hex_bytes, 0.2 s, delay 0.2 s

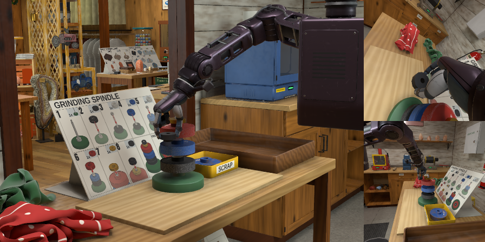R -42 281 1416, 0 100 0, -94 0 -35, 23, tips 13 15 104, 13 63 105, 6 38 53, -8 35 48, -18 35 43. Base. Camera 1325, 0 17 99, 100 2 0

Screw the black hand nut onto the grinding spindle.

75C7766F47EB7F1696E8E800800800800800800800800800800800800800800800800800800
